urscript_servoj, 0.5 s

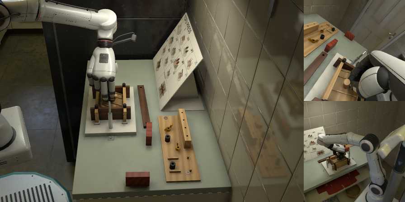R joints -6 13 99 -67 110 92, 530 -76 92, -2 -1 -100, -42 -91 1, 0, tips 20 63 173, 33 76 177, 9 76 176, -14 61 80, -31 60 72. Torso joints 404. Base. Camera 204 -1141 950, 34 70 -62, 91 -41 3
servoj([-0.1066, 0.2264, 1.7292, -1.1618, 1.9133, 1.6006])
rq_move(255)
set_thumb([0.020, 0.063, 0.173])
set_index([0.033, 0.076, 0.177])
set_middle([0.009, 0.076, 0.176])
set_ring([-0.014, 0.061, 0.080])
set_little([-0.031, 0.060, 0.072])
set_torso([0.404])
set_base([0.000, 0.000, 0.0000])

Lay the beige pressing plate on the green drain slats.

servoj([-0.1148, 0.2098, 1.7625, -1.1516, 1.8981, 1.6220])
set_thumb([0.022, 0.060, 0.176])
set_index([0.034, 0.080, 0.178])
set_middle([0.009, 0.075, 0.178])
set_ring([-0.014, 0.057, 0.094])
set_little([-0.030, 0.056, 0.084])
set_base([0.000, 0.000, 0.0001])
